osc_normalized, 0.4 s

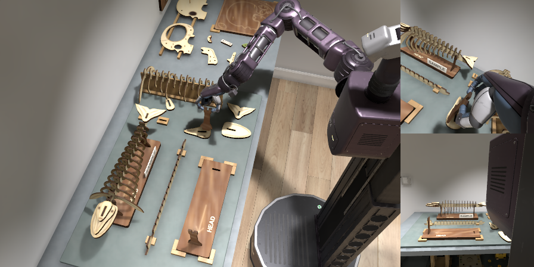R 517 -166 170, 6 33 -94, 99 -17 0, 15, tips 14 19 91, 14 57 92, 5 37 53, -8 34 49, -18 34 44. Base. Camera 460 735 1289, 5 -58 -81, -100 -10 0

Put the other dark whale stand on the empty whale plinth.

[-0.234, 0.465, -0.071, 0.277, -0.051, -0.010, 0.99, 0.000, 0.000, 0.000, 0.000, 0.000, 0.000, 0.000, 0.000, 0.000, 0.000, 0.005, -0.007, -0.002, 0.006, -0.006, 0.000, 0.000, 0.000]
